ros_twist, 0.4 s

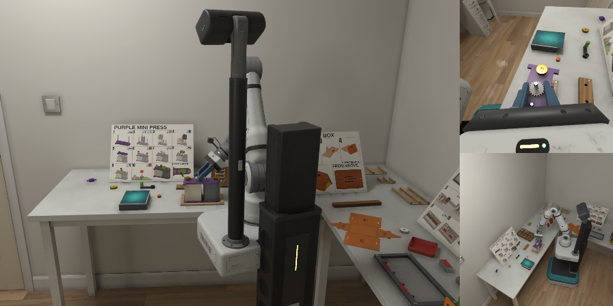R 420 119 117, 0 77 -64, 100 0 1, 30. Base. Camera -1053 566 711, 88 -36 -30, -37 -93 1

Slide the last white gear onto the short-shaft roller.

twist: {linear: {x: 0.000, y: 0.000, z: 0.000}, angular: {x: 0.00, y: 0.00, z: 0.00}}
gripper: {position: 0.044}
cmd_vel: {linear: {x: 0.000, y: 0.000}, angular: {z: 0.000}}
